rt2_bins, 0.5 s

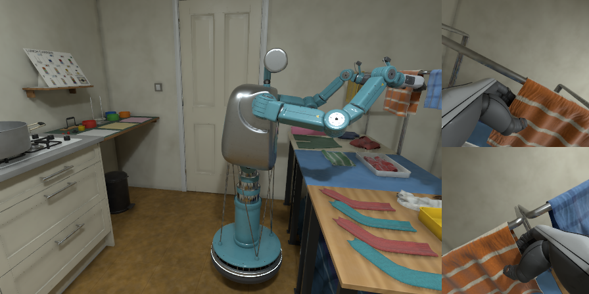R 713 -111 1267, 38 86 -34, 91 -41 0, 26, tips 15 26 124, 21 67 125, 4 67 125. L 713 97 1268, 38 -86 -34, -91 -40 0, 26, tips 15 -27 124, 21 -67 125, 4 -67 125. Base. Camera 72 -1358 1322, -17 94 -29, 98 18 0

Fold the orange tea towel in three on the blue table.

0 128 128 128 128 128 128 228 128 134 128 128 125 128 128 123 128 128 128 128 128 128 128 235 128 122 128 128 134 128 128 134 128 128 128 128
